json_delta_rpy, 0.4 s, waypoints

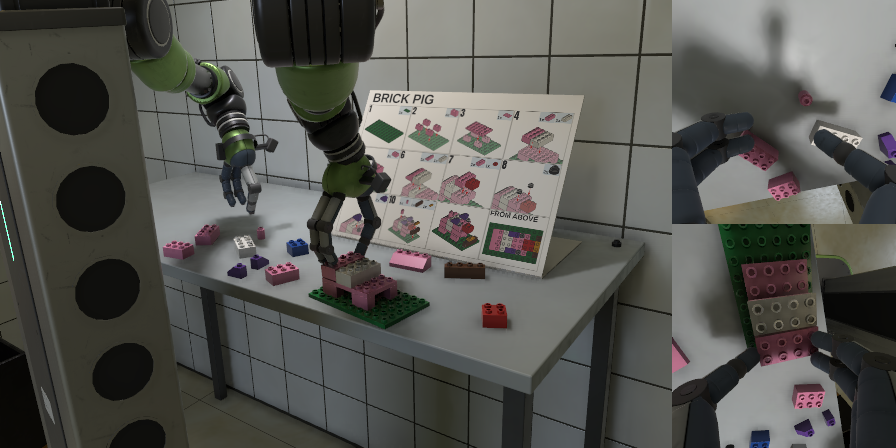R 263 -3 804, -20 -7 -98, -98 -8 21, 49, tips 0 -32 144, 12 34 146, -12 34 147. L 276 338 803, 0 0 -100, -12 -99 0, 53, tips 0 36 133, 12 -35 134, -12 -34 134. Base. Camera -265 -711 1138, 56 77 -31, 80 -60 -6

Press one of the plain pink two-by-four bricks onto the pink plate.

{"right": {"position": {"x": -1.3, "y": -0.5, "z": 14.7}, "rotation": {"roll": 0.6, "pitch": 0.1, "yaw": 0.0}, "grip": 0.44, "thumb": {"thumb_x": 0.0, "thumb_y": -3.3, "thumb_z": 0.0}, "index": {"index_x": 0.0, "index_y": 3.5, "index_z": 0.3}, "middle": {"middle_x": 0.0, "middle_y": 3.7, "middle_z": 0.0}}, "left": {"position": {"x": -0.7, "y": -0.1, "z": 0.6}, "rotation": {"roll": -0.1, "pitch": -0.1, "yaw": -0.7}, "thumb": {"thumb_x": 0.0, "thumb_y": -0.1, "thumb_z": 0.1}, "index": {"index_x": 0.0, "index_y": 0.6, "index_z": -0.3}, "middle": {"middle_x": 0.0, "middle_y": -0.3, "middle_z": 0.4}}, "base": {"forward": -0.3, "left": 0.1, "turn_left": 0.0}}
